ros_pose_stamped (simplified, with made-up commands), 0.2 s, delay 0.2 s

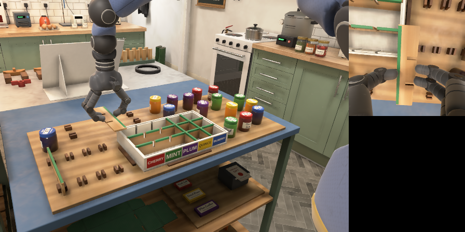R 614 -687 102, 1 0 -100, 84 55 1, 36, tips 0 -31 159, 15 27 160, -15 27 160. Base. Camera 424 172 525, -5 -90 -43, -100 3 5
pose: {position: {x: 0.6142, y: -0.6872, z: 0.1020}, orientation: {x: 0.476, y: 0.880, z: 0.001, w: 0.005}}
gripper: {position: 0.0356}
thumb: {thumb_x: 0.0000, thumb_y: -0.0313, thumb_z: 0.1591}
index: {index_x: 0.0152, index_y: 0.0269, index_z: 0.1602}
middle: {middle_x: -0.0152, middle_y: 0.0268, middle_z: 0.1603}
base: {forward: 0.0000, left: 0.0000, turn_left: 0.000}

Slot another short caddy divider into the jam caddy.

pose: {position: {x: 0.5517, y: -0.6459, z: 0.1057}, orientation: {x: 0.478, y: 0.878, z: 0.001, w: 0.002}}
gripper: {position: 0.0208}
thumb: {thumb_x: 0.0000, thumb_y: -0.0253, thumb_z: 0.1562}
index: {index_x: 0.0152, index_y: 0.0221, index_z: 0.1582}
middle: {middle_x: -0.0152, middle_y: 0.0220, middle_z: 0.1584}
